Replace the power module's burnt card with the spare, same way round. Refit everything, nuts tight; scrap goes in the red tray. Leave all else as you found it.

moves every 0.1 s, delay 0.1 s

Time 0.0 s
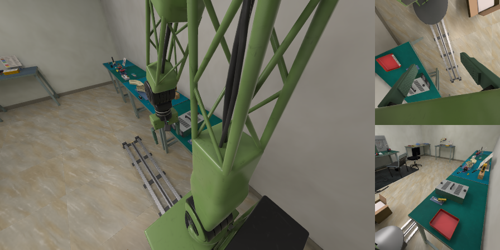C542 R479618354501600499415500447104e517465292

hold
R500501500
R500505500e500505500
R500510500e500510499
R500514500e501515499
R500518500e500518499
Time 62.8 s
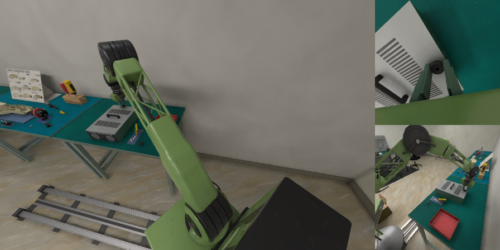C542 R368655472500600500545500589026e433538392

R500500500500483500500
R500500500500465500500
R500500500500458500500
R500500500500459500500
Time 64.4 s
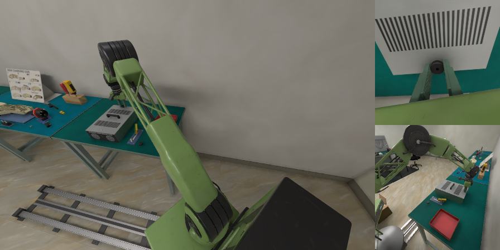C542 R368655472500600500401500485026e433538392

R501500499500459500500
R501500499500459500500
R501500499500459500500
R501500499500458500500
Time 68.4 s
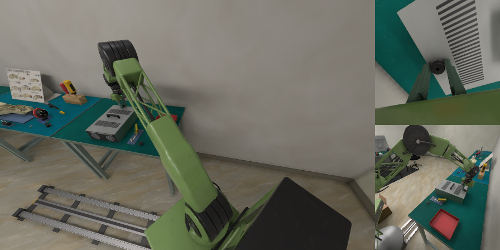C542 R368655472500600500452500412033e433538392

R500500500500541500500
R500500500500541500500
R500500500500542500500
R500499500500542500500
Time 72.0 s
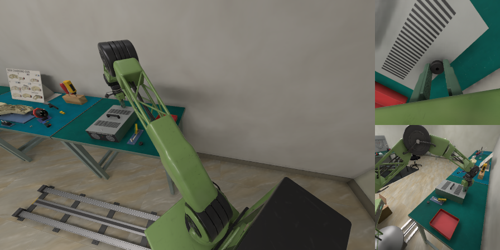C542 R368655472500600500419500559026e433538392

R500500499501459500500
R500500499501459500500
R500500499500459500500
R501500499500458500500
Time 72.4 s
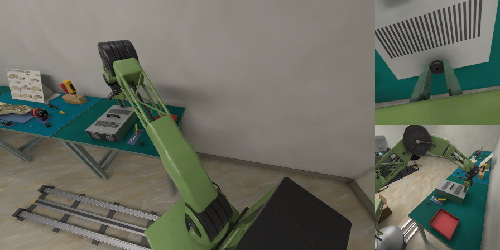C542 R368655472500600500400500501026e433538392

R501500499500458500500
R501500499500459500500
R501500499500459500500
R501500499500458500500
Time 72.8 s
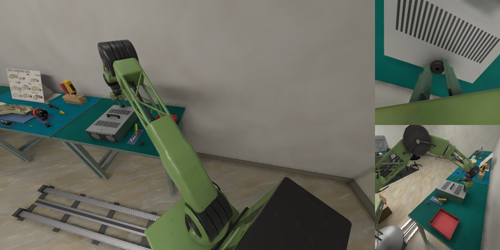C542 R368655472500600500418500443026e433538392

R501500499500458500500
R501500499500459500500
R501500499500459500500
R501500500500459500500
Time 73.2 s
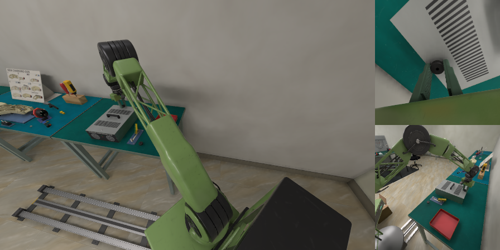C542 R368655472500600500467500406026e433538392

R501500500500459500500
R501500500500458500500
R501500500500458500500
R501500500500459500500
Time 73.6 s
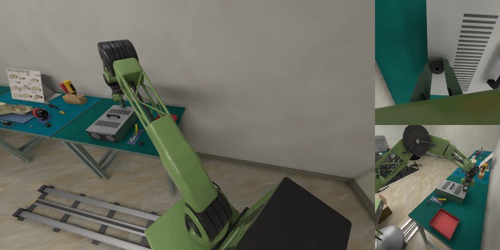C542 R368655472500600500528500404026e433537392

R501500500500459499500
R501500500500458499500
R501500500500458500500
R501500501500459500500
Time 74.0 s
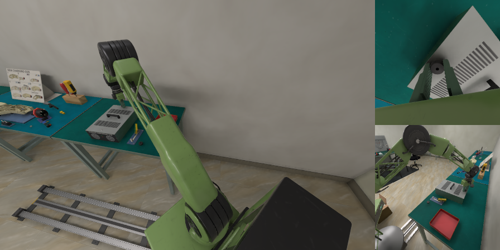C542 R368655471500600500574500432026e433537392

R501500501500459499500
R501500501501459500500
R501500501501458500500
R501500501501460499510
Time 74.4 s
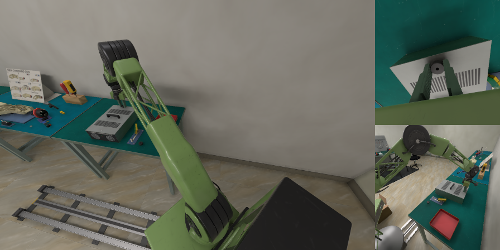C542 R368655471499600500599501487026e433537392

R501500501501474500507
R500500500500490500500
R500499500
R499500500500502500500
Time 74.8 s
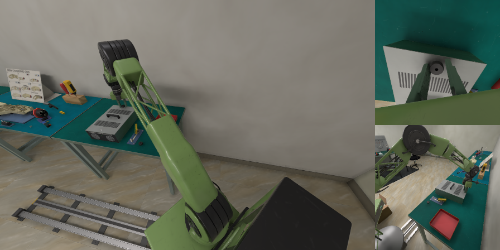C542 R369655472500600500596500526033e433537392

R500500500500516500500
R500500500500532500500
R500500500500540500500
R500500500500542500500
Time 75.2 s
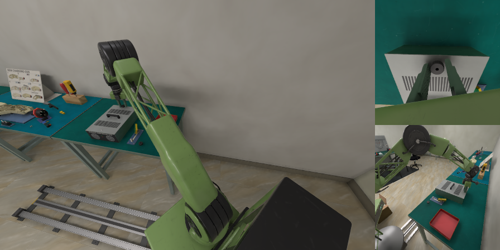C542 R368655472500600500600500503033e433538392

R500500500500542500500
R500500500500541500500
R500500500500541500500
R500500500500541500500
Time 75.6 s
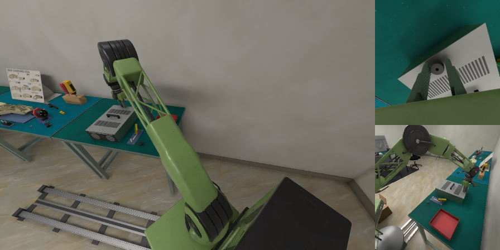C542 R369654472500600500579500438033e433537392

R500500500500541500500
R500500500500542500500
R500500500500542500500
R500500500500541500500
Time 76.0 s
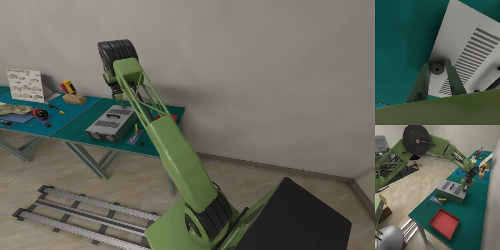C542 R369655472500600500528500404033e433537392

R500500500500541500500
R500500500500542501500
R500500500500542501500
R500499500499541500500
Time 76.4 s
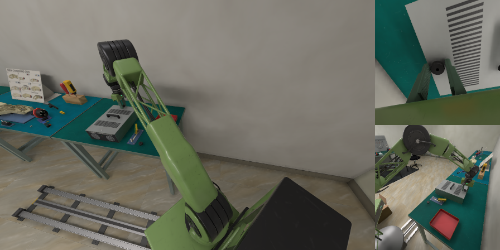C542 R369655472500600500474500403033e433537392

R500500500499541500500
R500500500500541500500
R500500500500542500500
R500500500500542500500
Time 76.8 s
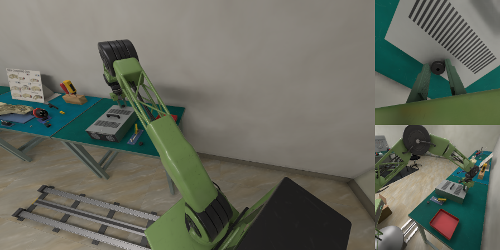C542 R369654472500600500418500442033e433537392

R500501500500541500500
R500500500500541500500
R500500500500541500500
R500500500500542500500
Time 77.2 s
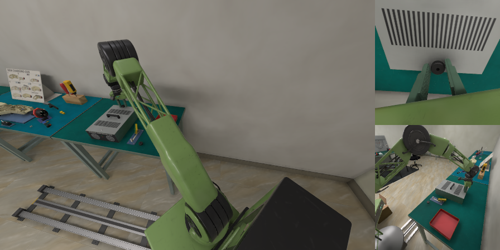C542 R369655472500600500400500501033e433538392

R500500500500542500500
R500500500500541500500
R500500500500541501500
R500500500500541501500
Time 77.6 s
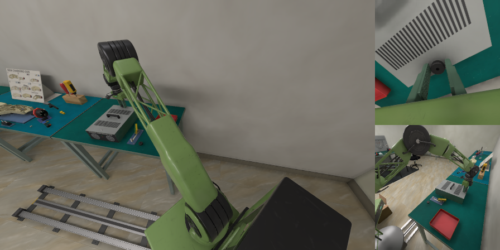C542 R369654472500600500419500559033e433537392

R500500500500542500500
R500500500500542500500
R500500500500541500500
R500500500500541500500
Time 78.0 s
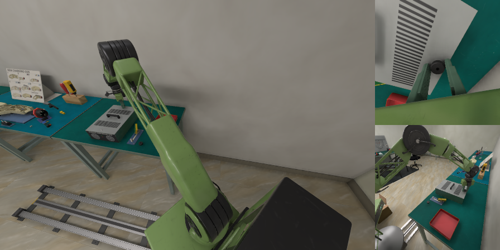C542 R369655472500600500461500592033e433537392

R499500500500541500500
R500500500500541500500
R500500500500541500489
R500500500500528500500
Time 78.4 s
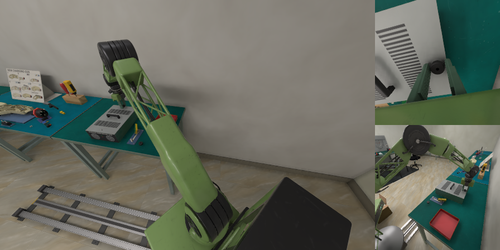C542 R369655472500600500529500596033e433538392

R500500500500511500500
hold
hold
R500500500500500500494
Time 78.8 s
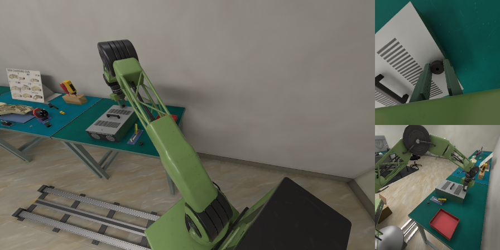C542 R368655472500600500545500589027e433538392

hold
hold
R500500500500483500500
R500500500500465500500
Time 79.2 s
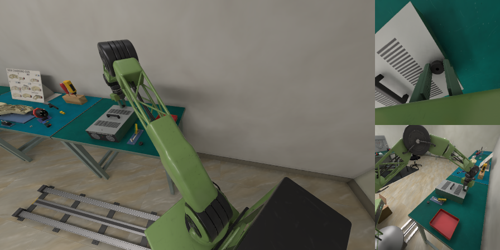C542 R368655472500600500545500589026e433538392

R500500500500458500500
R500500500500459500500
R500500500500459500500
R500500500500458500500
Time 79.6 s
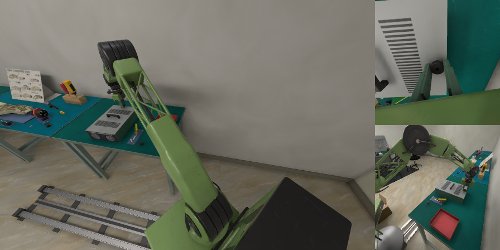C542 R368655472500600500484500599026e433538392

R500500500500458500500
R500500500500459500500
R500500500500459500500
R500500500500459500500
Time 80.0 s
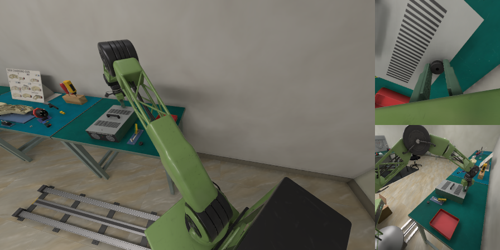C542 R368654472500600500435500576026e433538392

R501500500500458500500
R501500500500458500500
R500500500500459500500
R500500500501459500500
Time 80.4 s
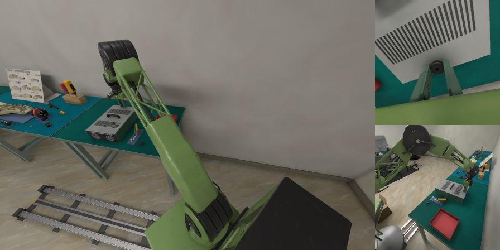C542 R368654472500600500403500524026e433538392

R500500500501458500500
R501500500500458500500
R501500500500459500500
R501500500500459500500
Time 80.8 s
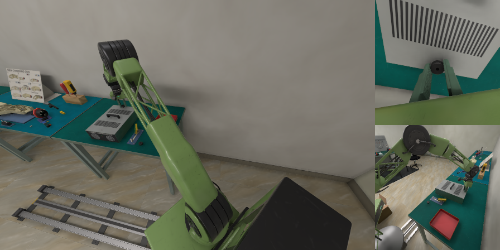C542 R368654472500600500410500456026e433537392

R501500500500459500500
R501500500500458500500
R501500500500458500500
R501500500501459500500
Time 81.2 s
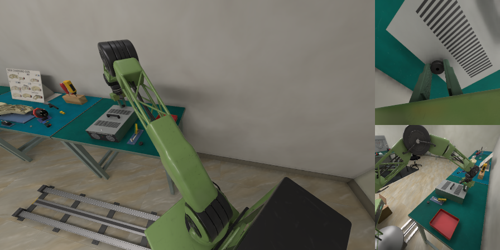C542 R368654472500600500453500412026e433538392

R501500500501459500500
R501500500500458500500
R501500500500458499500
R501500500501459500500
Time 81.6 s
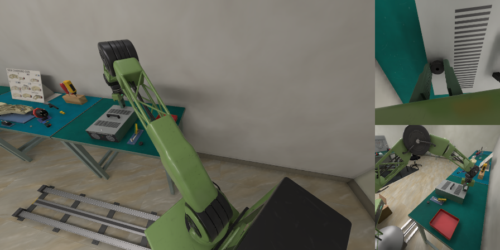C542 R368654472500600500513500401026e433538392

R501500500501459500500
R501500500501458500500
R501500500501458500500
R501500500501459500500
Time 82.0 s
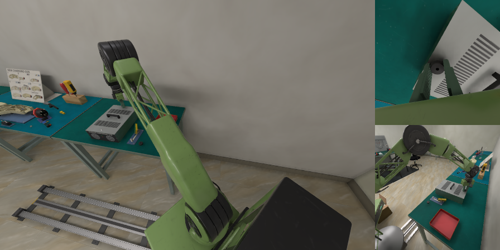C542 R368654471500600499568500427026e433538392

R501500500501459500500
R501500500501458500500
R501500500501458500500
R501500500501459500500
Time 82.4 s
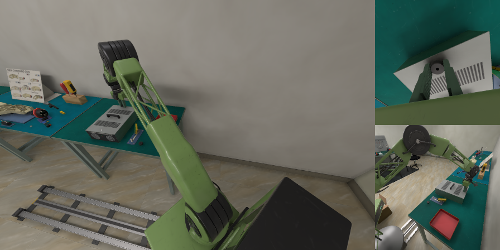C542 R368654471500600499596500473026e433538392

R501500500501461500510
R501500500501474500506
R500499500500490500500
hold
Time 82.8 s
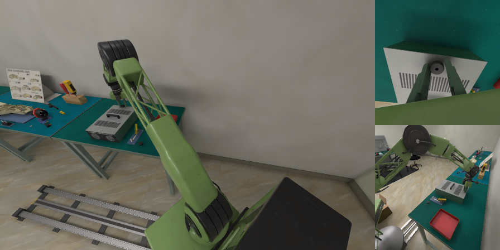C542 R369654471500600500597500526032e433537392

R500500501500502500500
R500500500500516500500
R500500500500532500500
R500500500500540500500
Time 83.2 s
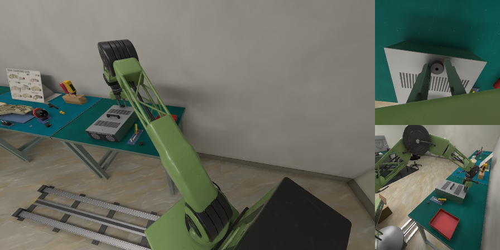C542 R369654472500600500599500510032e433537392

R500500500500541500500
R500500500500541500500
R500500500500541500500
R500500500500542500500
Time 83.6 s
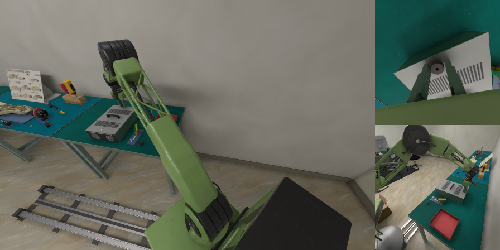C542 R369654472500600500591500458032e433537392

R500500500500542500500
R500500500500541500500
R500500500500541500500
R500500500500541500500
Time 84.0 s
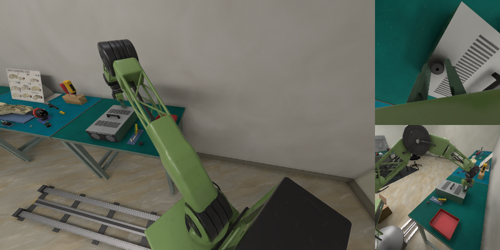C542 R369654472500600500542500409032e433537392

R500500500500542500500
R500500500500542500500
R500500500500541500500
R500500500500541500500
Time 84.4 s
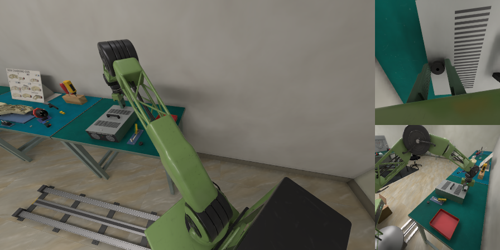C542 R369654472500600500489500401032e433537392

R500500500500541501500
R500500500500542501500
R500500500500542500500
R499500500500541500500
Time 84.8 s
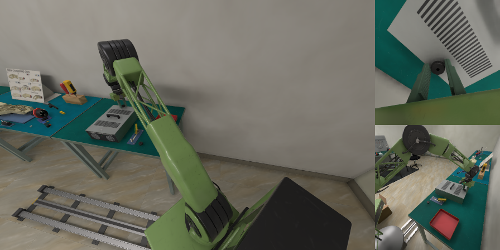C542 R369654472500600500434500425032e434537392

R500500500500541500500
R500500500500541500500
R500500500500542500500
R500500500500542500500
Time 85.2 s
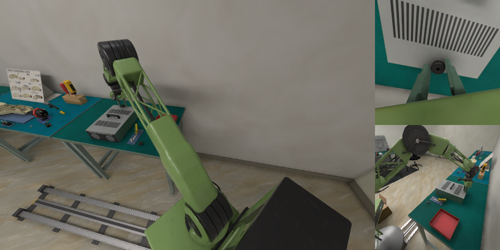C542 R368654472500600500401500485032e433537392

R500500500500541501500
R500500500500541501500
R500500500500541500500
R500500500499542500500
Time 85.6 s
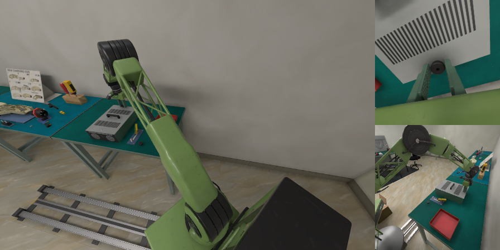C542 R369654472500600500411500546032e433537392

R500501500499542500500
R500500500500541500500
R500500500500541500500
R500500500500541500500
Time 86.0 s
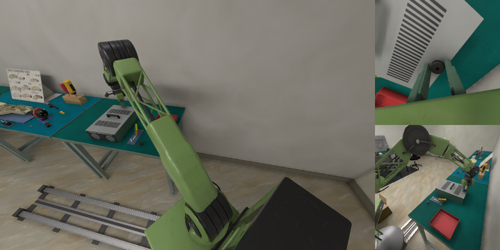C542 R368654472500600500447500585032e433538392

R500500500500542500500
R500500499500542500500
R500500500500541500500
R500500501500540500490
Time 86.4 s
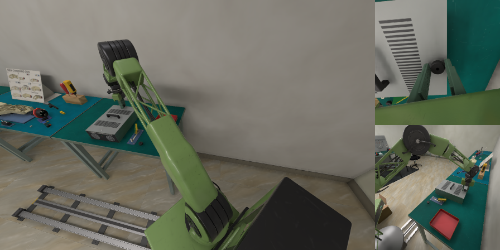C542 R369654471500600500515500599032e433537392

R500500500500528500500
hold
hold
hold
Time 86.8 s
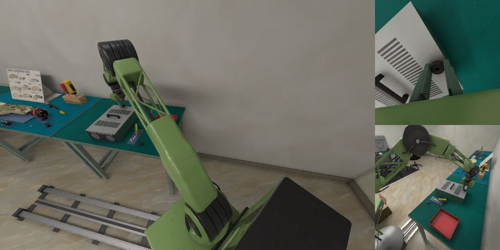C542 R368654472500600500545500589027e433537392

R500499500500500500494
hold
hold
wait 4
R500498500500483500500
